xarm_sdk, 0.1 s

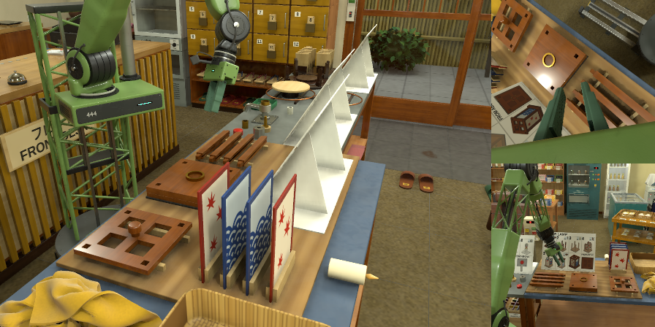R 685 111 179, 15 -43 -89, -97 9 -21, 29. Base. Camera 1645 -513 566, -71 56 -43, 61 79 1
arm.set_servo_cartesian([685.2, 110.7, 179.3, -166.8, -24.1, -101.0])
arm.set_gripper_position(234)
base.move(0.0, 0.0, 0.0)

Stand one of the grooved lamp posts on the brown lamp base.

arm.set_servo_cartesian([684.0, 121.4, 167.9, -168.2, -19.5, -119.5])
base.move(0.1, 0.1, 0.0)
